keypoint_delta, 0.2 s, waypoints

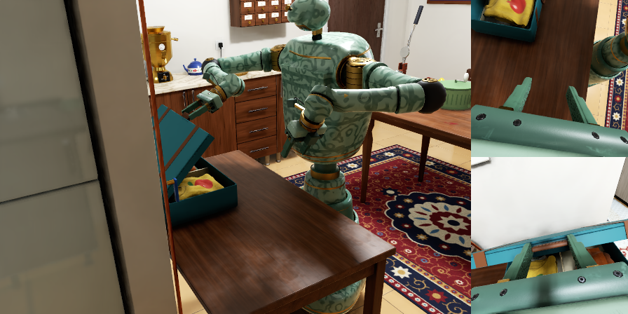R -195 431 1472, -81 38 -45, -48 0 88, 60. L 159 482 1181, -30 86 41, 88 8 46, 60. Base. Camera 1520, -2 38 92, 100 5 0

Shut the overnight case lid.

R510511506498503506504504495 L500500500 B500500500
